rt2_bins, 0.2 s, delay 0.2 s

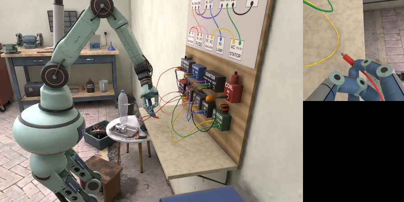R 434 -91 101, 18 -63 -75, -86 27 -43, 14, tips 0 28 101, 7 5 146, -7 5 145. Base. Camera 329 -1035 547, 9 92 -37, 100 -9 1

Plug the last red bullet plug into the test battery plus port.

0 126 159 132 122 140 153 254 128 128 128 128 128 128 128 128 128 128 128 128
